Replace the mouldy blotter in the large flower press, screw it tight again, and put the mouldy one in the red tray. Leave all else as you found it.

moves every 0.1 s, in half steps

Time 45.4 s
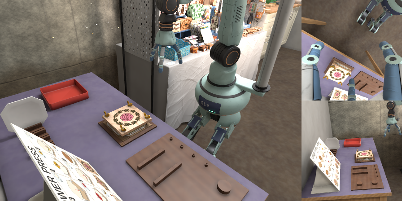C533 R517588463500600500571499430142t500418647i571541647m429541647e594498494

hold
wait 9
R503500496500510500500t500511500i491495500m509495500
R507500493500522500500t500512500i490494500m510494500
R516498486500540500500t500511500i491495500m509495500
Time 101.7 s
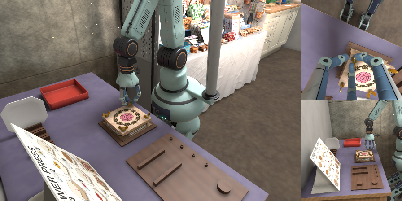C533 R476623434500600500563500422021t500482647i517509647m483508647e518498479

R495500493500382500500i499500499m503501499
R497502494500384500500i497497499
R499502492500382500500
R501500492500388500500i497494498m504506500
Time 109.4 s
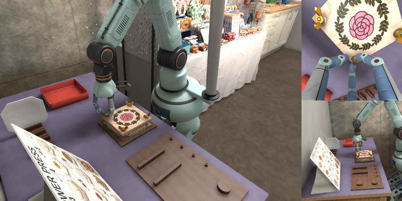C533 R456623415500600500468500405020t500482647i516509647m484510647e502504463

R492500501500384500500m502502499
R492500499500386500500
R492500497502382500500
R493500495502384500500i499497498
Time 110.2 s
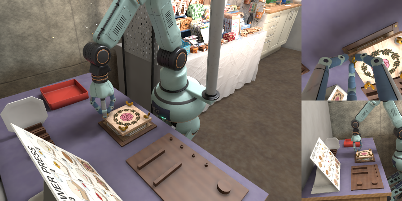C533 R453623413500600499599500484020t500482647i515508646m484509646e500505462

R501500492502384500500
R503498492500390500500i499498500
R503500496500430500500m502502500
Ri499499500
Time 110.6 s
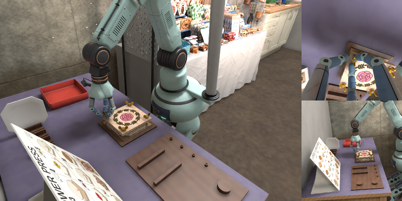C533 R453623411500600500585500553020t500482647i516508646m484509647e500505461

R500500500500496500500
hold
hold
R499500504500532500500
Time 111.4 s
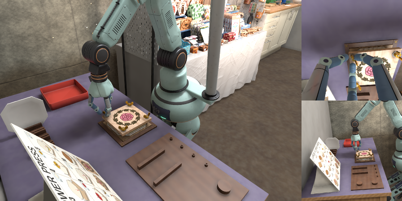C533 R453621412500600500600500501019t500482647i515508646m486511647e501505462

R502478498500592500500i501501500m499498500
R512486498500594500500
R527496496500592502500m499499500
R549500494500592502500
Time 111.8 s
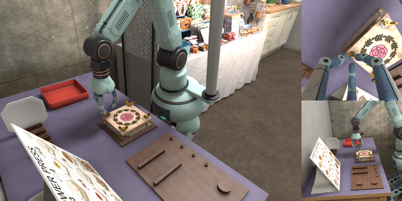C533 R456618412500600500577500437020t500482647i516509646m485509647e504503464

R568500493498594500500
R584500491498594500500
R594500488500594498500
R598500489498594498500
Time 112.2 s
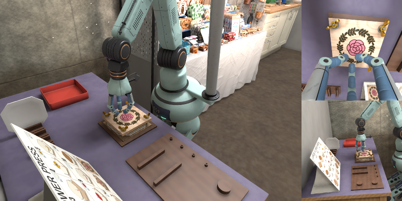C533 R473618410499600500518500402020t500482647i516509646m484509647e510501468

R596502489498594498500
R588500490498594498500
R576500490500592498500
R557500494500594498500
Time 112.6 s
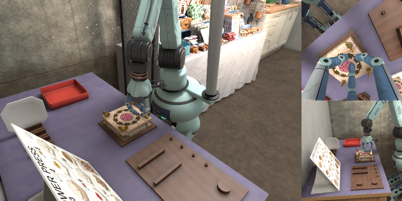C533 R490618408499600500459500409020t500482647i516509646m484509647e513500472

R537500495498588498500
R519500496498556498500
hold
hold
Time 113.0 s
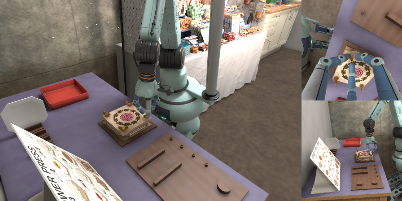C533 R498618407500600500420500441020t500482647i516509646m484509647e513499472

R498500500500500500500
hold
hold
R499500504500520500500
R499500506500540500500
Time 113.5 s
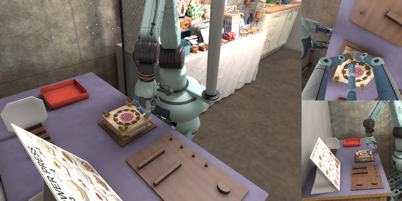C533 R497618407500600500416500445020t500482647i516509646m484509647e513499472

R499500508500548500500
R499504506500546500500
R499518504500530500500
R500532502500504500500
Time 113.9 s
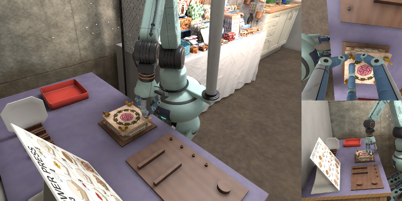C533 R497620408500600500404500473020t500482647i516509646m484509647e513499472

R502528500500466500500
R504514499500438500500
R504504499500444500500
R504502501500464500500
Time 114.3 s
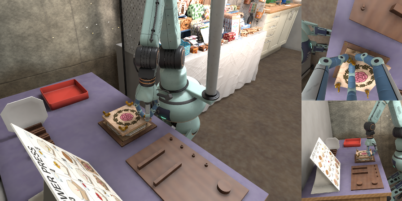C533 R498624408500600500417500444020t500482647i516509646m484509647e512500469

R502500500500476500500
R502500500500480500500
R502500498500482500500
R502500500500482500500
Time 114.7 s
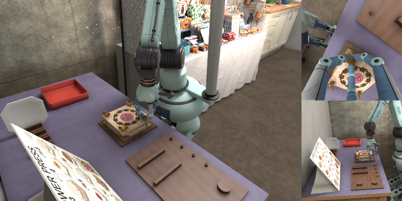C533 R498624408500600500428500431021t500482647i516509646m482509647e513500469

R502500500500482500500m503500499
R502500500500480500500
R502500500500480500500t500499500m505500499
R502500502500482500500
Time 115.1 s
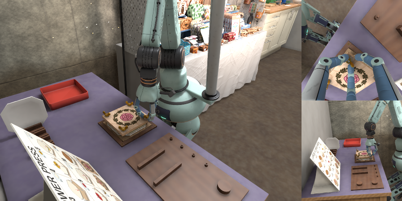C533 R499624408500600500438500421022t500483646i516509646m480509648e513500469

R502500502500482500500m508500498
R500502502500480500500
R500502502500480500500t500498501m511501497
R500500502500480500500m512501497
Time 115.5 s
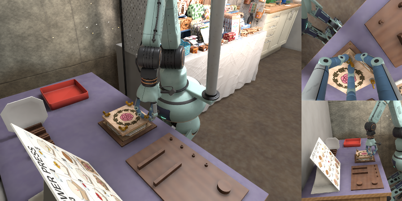C533 R499624408500600500448500415022t500483646i516509646m481509648e513500470

R502500500500480500500m510500497
R502500500500480500500
R502500500500480500500
R502500500500482500500
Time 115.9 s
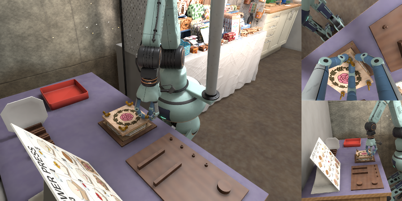C533 R499624408500600500462500407021t500482647i516509646m484510647e513500470

hold
R502500500500496500500m508499496
hold
Rm508499496
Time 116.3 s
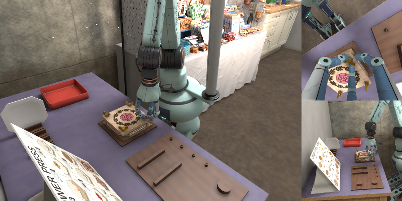C533 R499624409499600500467500406020t500482647i516509646m484510647e513500470

R502500498500498500500
R502500500500486500500
R500498502500470500500m508498497
R502498502500456498500
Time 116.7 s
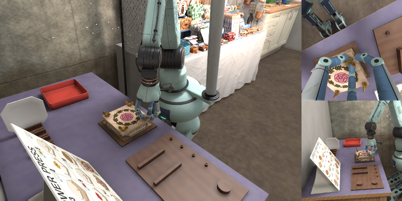C533 R499624409499600500478500402020t500482647i516509646m485510646e513500470

R502500502500448498500
R501500504500436500500
R503498504500428500500m507498498
R503498506500418500500m506498498
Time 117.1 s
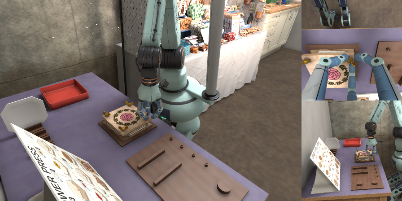C533 R500624410500600500524500403020t500481647i516509646m486509646e513500471

R501500508500410500500t500501500
R501500508500398500500
R499500508500392500500
R497500508500388500500t500501499m506499497
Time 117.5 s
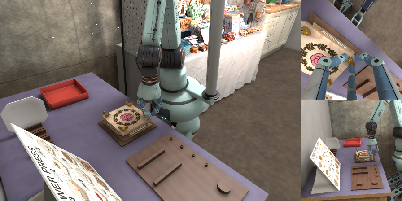C533 R500624411500600500583500444020t500481647i516509646m485509646e513499472

R495500507500386502500m506499498
R493500505500382502500m506499498
R492500501502382500500m510500497
R492500501502382500500t500501500m509500497
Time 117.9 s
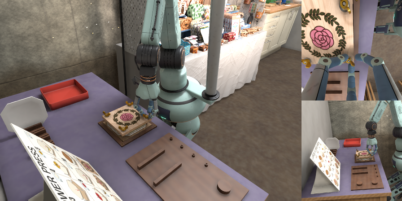C533 R498624412500600500596500527020t500481647i516509646m484508647e514499473

R492498501500388500500
R494498501500408500500
R496500499500438500500t500502499
R498500500500468500500m506500498
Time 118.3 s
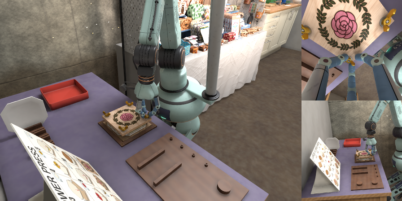C533 R497624412500600500559500580019t500481647i516509646m486508646e513499473

hold
Rm505500498
hold
R502500500500504500500
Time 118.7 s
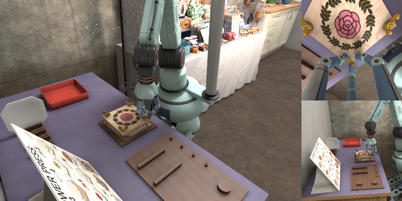C533 R497624412500600500556500583019t500482646i516509646m486509646e513499472

R502500502500530500500m504501498
R504498503500560500500t500501500
R504488501500586502500
R502478500500602500500t500499500m501500499
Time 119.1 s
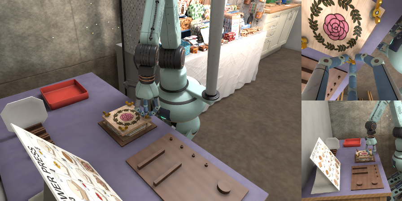C533 R497623412500600500584500555017t500483646i516509646m489510645e514499474

R500474500500608500500t500499500m498499501
R498478500500608500500m496499502
R500486500500610500500m496500502
R500494500500610500500
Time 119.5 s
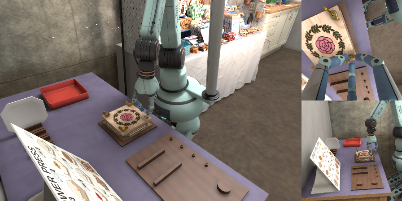C533 R497618412500600500597500477019t500482646i516509646m486509646e515498477

R500500498500608500500
R501502496498608500500
R501500496498610500500
R500500498500610500500
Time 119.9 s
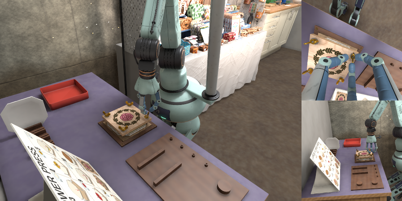C533 R497618412500600500549500413020t500482646i516509646m485509646e515498477

R501500496500608500500
R501500494500608500500
R501500494498608500500
R501500496498608500500
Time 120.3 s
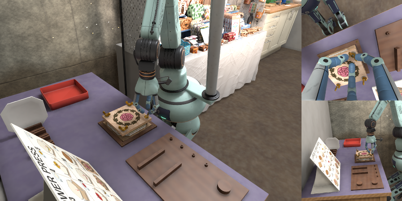C533 R498618411500600500471500404020t500482646i516509646m485509646e514499476

R501500496498610500500
R501500494500610500500
R501500494500608500500
R501500496498610500500
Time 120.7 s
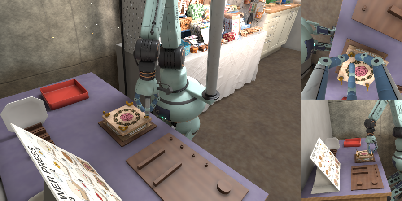C533 R498618410500600501411500455020t500482646i516509646m485509646e514499475

R501500496498610500500
R501500496500610500500
R501500494500610500500
R501500496498610500500
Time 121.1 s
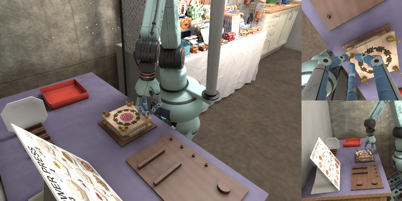C533 R498618409500600501403500525020t500482646i516509646m485509646e514499474

R500500498498610500500
R500500498500610500500
R501500496500608500500
R500500498500602500500
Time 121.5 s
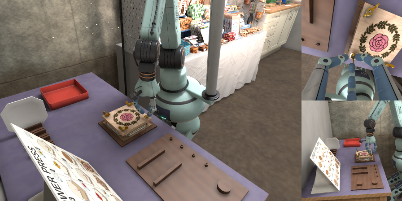C533 R498618408500600500462500592020t500482646i516509646m485509646e514499473

R500500500500564500500
hold
hold
hold
hold
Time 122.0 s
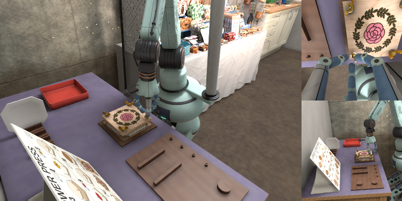C533 R498618408500600500489500599020t500482646i516509646m485509646e514499473

R500510500
R502522500500496500500
R502524500500494500500
R502520498500488500500
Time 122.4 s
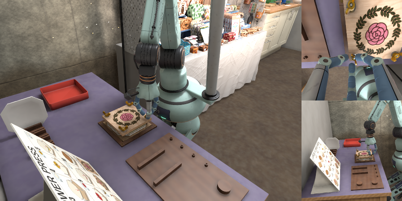C533 R498622408500600500486500599020t500482646i516509646m485509646e513500471

R502514500500460500500
R504506503500430500500
R506502503500424500500
R506500503500430500500
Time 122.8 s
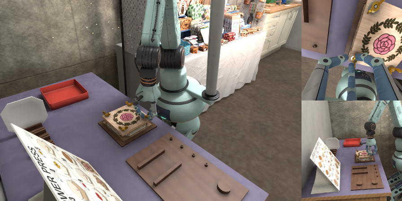C533 R499623408500600500447500585020t500482646i516510647m485508646e513500470

R504500503500428500500m500501500
R503500504500422500500
R503500506500414500500m500502500
R503500506500404500500i498497499m501503500
